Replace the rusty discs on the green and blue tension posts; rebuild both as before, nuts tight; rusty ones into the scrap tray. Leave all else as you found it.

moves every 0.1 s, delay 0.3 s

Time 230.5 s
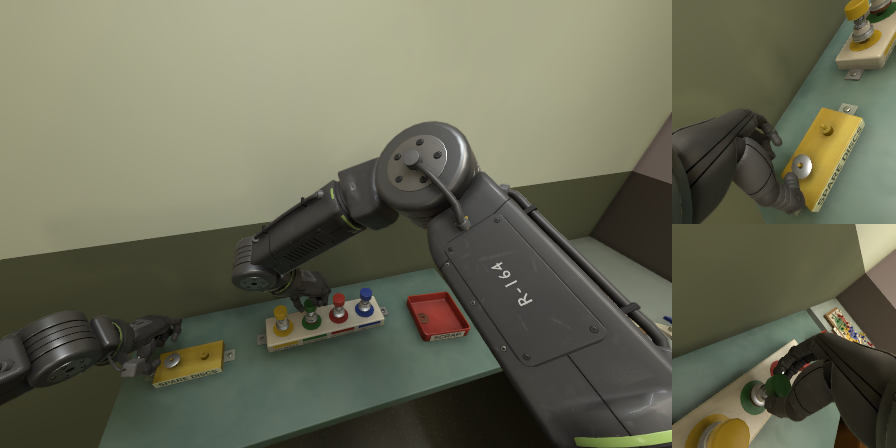C534 R486616346500600500584500555025t513518604i520554606m505557606r491534556l482533550e526529315 L418624322500600500486500401023t513486590i514436592m505463562r492466555l482467550e374562238

R501500499500476500500t500508498i499494498r500500498l501500498
R501500499500458500500r500500498
R501500499500444500500t500509498r500500498l501500498e540494508
R501499499500434500500t501510498m500495498r500500498l500500498e556502512
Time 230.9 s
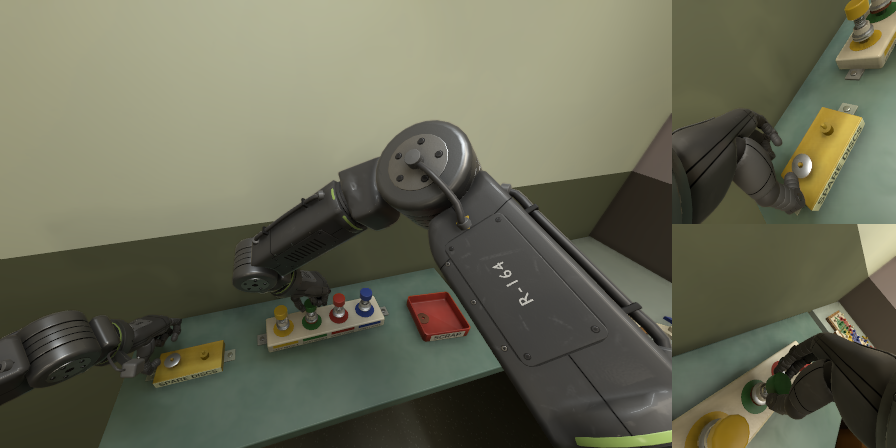C534 R486617346500600500580500560021t513521604i520555605m505556605r491534553l482533548e526529315 L418624323500600500486500401023t513486590i514436592m505463562r492466555l482467550e375562238

R501499499499430500500t501512497i499494498m500494498r500500498e572517516
R501499499500428501500t501513497r500500498l500500498e581529514
R501499499500428501500r500501498e582536509
R502499499501428501500l500501499
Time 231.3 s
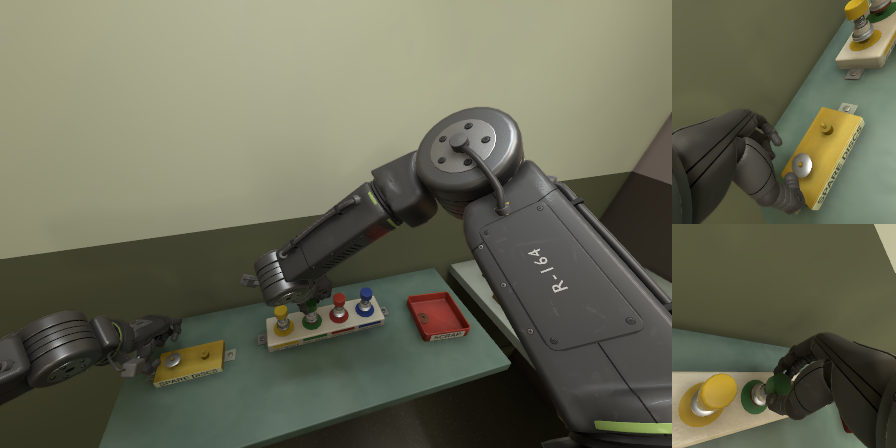C534 R486617346501600500530500595021t513521604i520554605m505556605r492534550l482533545e537527317 L418624323500600500486500401023t513486590i514436592m505463562r492466555l482467550e375562238

R502499499501430501500e555523497
R502499499501437501500
R502500500500445502500t500512497i499493498m500493498r500501499l500501499
R502499501500451502500e511505498
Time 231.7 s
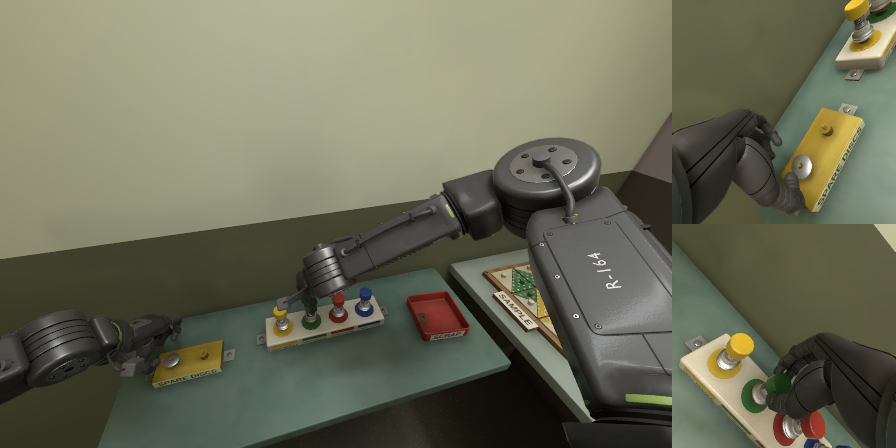C534 R486616345502600499451502587021t513522604i520555605m505556605r492534548l482534544e561535320 L418624323500600500486500401023t513486590i514436592m505463562r492466555l482467550e374562238

R501499502500453502500e515530502
R501499501500452502500e516553505
R501499501499449502500
R502499501499442502500
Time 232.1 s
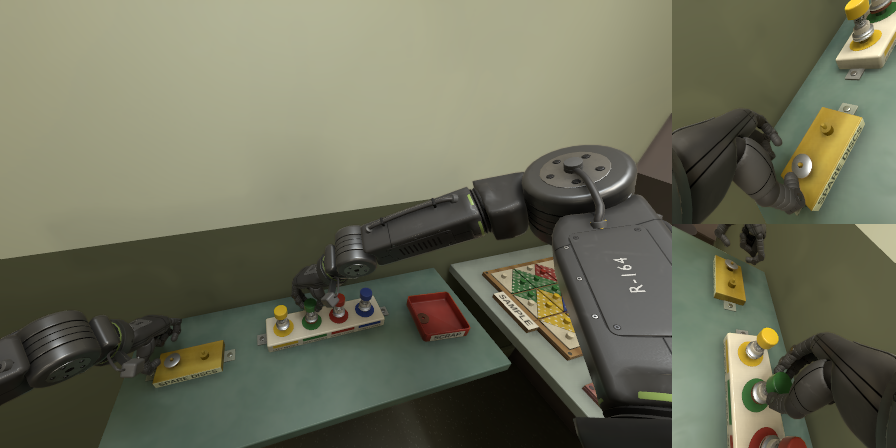C534 R486616345502600500409502541021t513522604i520555605m505556605r492535547l482535543e570536319 L418624323500600500486500401023t513486590i514436592m505463562r492466555l482467550e375562238

R501499500498437502500
R501499500498442502500e467528509
R501499499498453502500t498509497i499493498m500495498r500501499
Rt499503499i500498499m500498499r500501500
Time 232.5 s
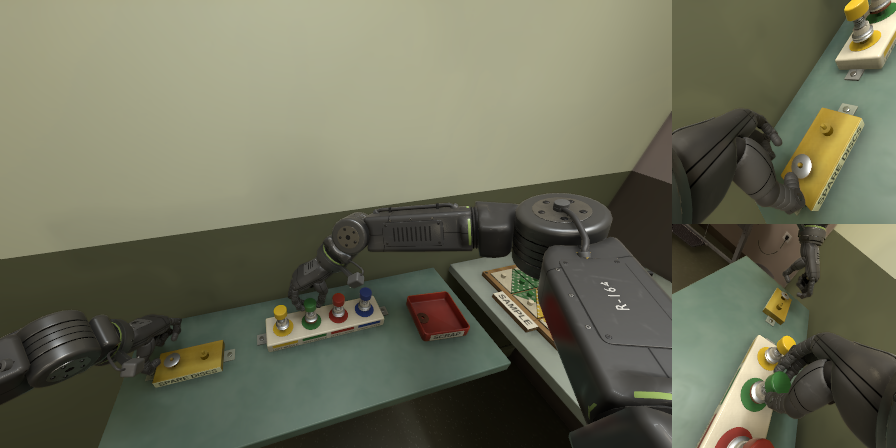C534 R486616346503600501402503483021t515522604i520556605m505555605r492535547l482535543e573552321 L418624323500600500486500401023t513486590i514436592m505463562r492466555l482467550e374562238

R501499500499491501500t500499500i500501500m500501500r500499500e492500501
R501499499499506501500t500499500i500501500m500501500r500499500
R501499500500519500500t500498500i500502500m500502500
R501500499500537500500t500498500i500502500m500502500
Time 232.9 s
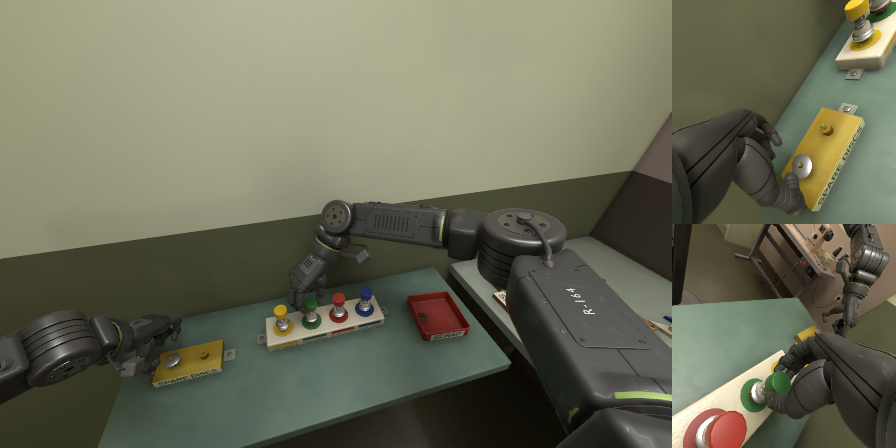C534 R486616346500600501421501439022t515522604i521556605m505556605r492536547l482535543e565559323 L418624323500600500486500401023t513486590i514436592m505463562r492466555l482467550e375562238

R501500500500553500500t500496500i500504500m500503500e529477492
R501499499500559500500t500498500
R501498498500557501500t499498500i499502500m500503500r500500501l500500501
R500498497500553502500r500499503l500499503
